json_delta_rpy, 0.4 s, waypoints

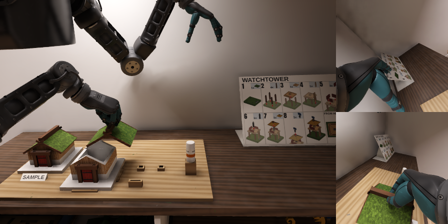R 166 89 181, 0 42 -91, 100 -1 -1, 1, tips 16 37 124, 16 60 125, 7 45 63, -11 43 56. L 487 315 432, 0 0 -100, -100 0 0, 96, tips 15 12 123, 21 -106 124, 4 -106 125, -13 -107 122. Base. Camera 405 -710 456, -6 96 -29, 100 5 -4

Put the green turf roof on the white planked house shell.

{"right": {"position": {"x": -61.3, "y": -29.0, "z": -17.1}, "rotation": {"roll": -0.2, "pitch": -0.5, "yaw": -2.2}, "grip": 0.00, "thumb": {"thumb_x": 1.4, "thumb_y": 10.1, "thumb_z": -3.1}, "index": {"index_x": 1.4, "index_y": -9.8, "index_z": -3.3}, "middle": {"middle_x": 0.0, "middle_y": -0.5, "middle_z": 0.2}, "ring": {"ring_x": 0.5, "ring_y": -0.4, "ring_z": 0.4}}, "left": {"position": {"x": 0.0, "y": 0.0, "z": -0.1}, "rotation": {"roll": 0.1, "pitch": 0.0, "yaw": 0.0}}, "base": {"forward": -0.1, "left": 0.0, "turn_left": 0.0}}
